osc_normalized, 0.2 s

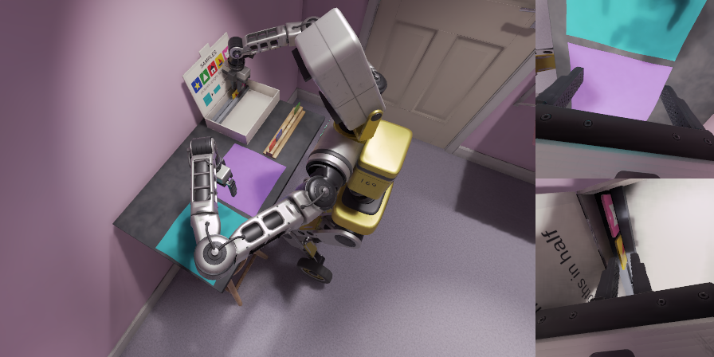R 594 -211 80, 16 0 -99, -99 1 -16, 18. L 363 262 139, 0 0 -100, 100 -3 0, 110. Base. Camera -10 542 933, 26 -41 -87, -88 -47 -4

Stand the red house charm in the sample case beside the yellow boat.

[-0.140, 0.072, 0.111, -0.002, 0.020, 0.000, 0.67, 0.000, 0.000, 0.000, 0.000, 0.000, 0.000, -1.00, 0.000, 0.000, 0.000]
